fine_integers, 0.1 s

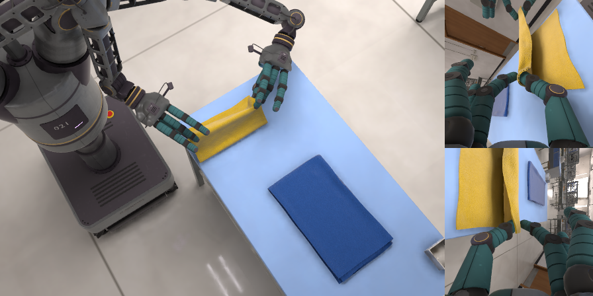R 445 375 905, 77 42 -48, 53 0 85, 0, tips 0 -14 232, 37 124 232, 0 14 237, -37 124 232. L 459 667 897, 49 -81 -31, -54 0 -84, 0, tips 0 14 232, 37 -125 232, 0 -13 236, -37 -124 232. Camera 1093 176 2396, -34 17 -93, 54 84 -5
44476,37498,90549,14832,18962,13077,0,0,-1402,23234,3685,12386,23219,0,1401,23651,-3685,12398,23203,45850,66687,89662,-12315,21971,-18201,0,0,1437,23203,3685,-12453,23211,0,-1309,23602,-3685,-12447,23185

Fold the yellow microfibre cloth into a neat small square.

44464,37507,90546,14824,18971,13080,0,0,389,22453,3685,12388,23220,0,-1512,22244,-3685,12390,23190,45831,66712,89666,-12311,21964,-18198,2,0,-255,22455,3685,-12450,23215,0,1533,22263,-3685,-12447,23182
